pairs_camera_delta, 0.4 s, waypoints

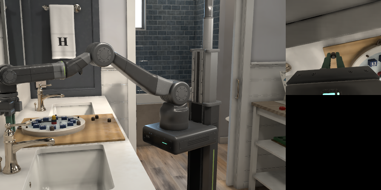R -523 139 1207, 0 98 17, -9 -17 98, 17. Base. Camera 1315, 0 -98 -17

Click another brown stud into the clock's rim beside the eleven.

position x=+8 y=-30 z=+85 rotation rx=+0.0 ry=+0.1 rz=-0.1 grip=-17 | base forward=+0 left=+0 turn_left=+0.0
